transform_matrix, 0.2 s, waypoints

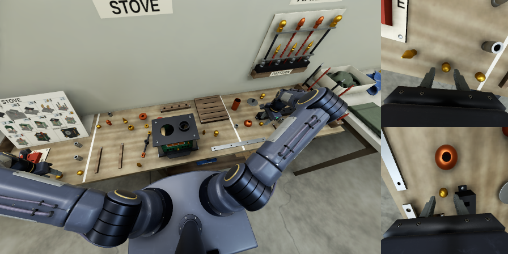R 429 -608 48, 1 -1 -100, 100 -9 1, 45. L 325 681 43, 0 0 -100, 17 -98 0, 46. Base. Camera 39 -12 757, 52 -11 -85, -20 -98 0
right matrix: 0.085 0.996 0.010 0.429 0.996 -0.085 -0.005 -0.608 -0.004 0.011 -1.000 0.048; gripper: 0.045
left matrix: 0.985 0.174 -0.001 0.325 0.174 -0.985 0.000 0.681 -0.001 -0.001 -1.000 0.043; gripper: 0.046
base: 0.000 0.000 0.000

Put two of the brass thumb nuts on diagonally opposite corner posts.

right matrix: 0.085 0.996 0.002 0.429 0.996 -0.085 0.000 -0.606 0.000 0.002 -1.000 0.044; gripper: 0.046
left matrix: 0.985 0.175 -0.001 0.325 0.175 -0.985 0.002 0.680 -0.001 -0.002 -1.000 0.041
